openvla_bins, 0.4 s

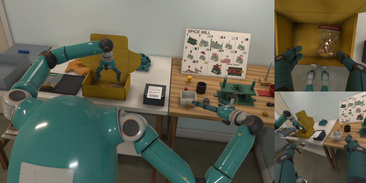R 312 51 1122, -43 -30 85, 89 4 46, 126, tips 0 -75 146, 12 74 147, -12 74 147. L -162 -78 1473, -3 65 76, 99 14 -8, 96, tips 0 56 146, 12 -56 147, -12 -56 147. Base. Camera 1702, 3 -82 -57

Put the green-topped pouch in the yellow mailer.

128 128 128 128 128 128 255 128 128 128 128 128 128 128 128 128 63 107 128 132 129 127 221 128 129 128 128 128 128 128 128 128 128 128 128
